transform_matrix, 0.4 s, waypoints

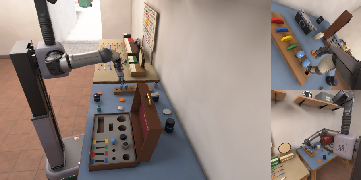R 497 -26 100, 0 0 -100, 1 -100 0, 37, tips 13 15 104, 20 64 106, 5 64 105, -8 34 55. Base. Camera 153 -1141 803, 32 77 -56, 93 -36 4
matrix: 1.000 0.014 -0.003 0.497 0.014 -1.000 0.002 -0.026 -0.003 -0.002 -1.000 0.100; gripper: 0.037; thumb: 0.013 0.015 0.104; index: 0.020 0.064 0.106; middle: 0.005 0.064 0.105; ring: -0.008 0.034 0.055
base: 0.000 0.000 0.000

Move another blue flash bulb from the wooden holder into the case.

matrix: 1.000 0.014 0.002 0.495 0.014 -1.000 -0.010 -0.026 0.001 0.010 -1.000 0.060; gripper: 0.018; thumb: 0.013 0.022 0.104; index: 0.020 0.056 0.106; middle: 0.005 0.056 0.105
